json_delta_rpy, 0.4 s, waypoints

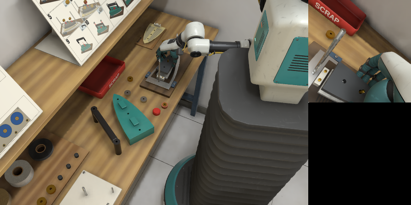R 328 -329 76, 0 0 -100, 94 -33 0, 45, tips 15 17 125, 21 78 126, 4 76 126, -13 72 122, -27 73 109. Base. Camera 277 642 1035, 7 -61 -79, -99 -12 1

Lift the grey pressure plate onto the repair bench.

{"arm": {"position": {"x": 0.4, "y": 0.4, "z": 26.6}, "rotation": {"roll": 0.0, "pitch": 0.1, "yaw": -0.1}, "grip": 0.31, "thumb": {"thumb_x": 1.6, "thumb_y": 23.1, "thumb_z": -4.5}, "index": {"index_x": 0.6, "index_y": -13.5, "index_z": -2.2}, "middle": {"middle_x": 0.3, "middle_y": -7.1, "middle_z": -1.6}, "ring": {"ring_x": 0.3, "ring_y": -3.2, "ring_z": -0.8}, "little": {"little_x": 0.1, "little_y": 0.2, "little_z": 0.0}}, "base": {"forward": -0.1, "left": -0.1, "turn_left": 0.0}}
